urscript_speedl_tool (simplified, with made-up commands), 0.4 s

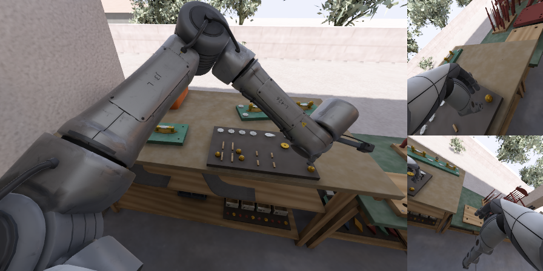R 611 229 82, 0 100 0, 49 0 87, 104, tips 9 -10 133, 25 112 135, 7 113 135, -11 113 131. L 374 410 387, -1 100 0, -64 -1 -77, 28, tips 15 -29 134, 25 -72 135, 7 -73 135, -11 -44 72. Base. Head 29 39. Camera 483, 0 63 78, 100 0 0

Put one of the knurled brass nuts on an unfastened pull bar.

right: speedl(in_tool([0.000, 0.000, 0.000, 0.00, 0.00, 0.00]), a=5)
right: rq_move(0)
right: set_thumb([0.000, 0.000, 0.000])
right: set_index([0.000, 0.000, 0.000])
right: set_middle([0.000, 0.000, 0.000])
right: set_ring([0.000, 0.000, 0.000])
left: speedl(in_tool([0.029, -0.001, 0.047, 0.00, 0.00, 0.00]), a=5)
left: rq_move(187)
left: set_thumb([0.000, 0.000, 0.000])
left: set_index([0.000, 0.000, 0.000])
left: set_middle([0.000, 0.000, 0.000])
left: set_ring([0.000, 0.000, 0.000])
set_base([0.000, 0.000, 0.000])
set_head([0.00, 0.00])
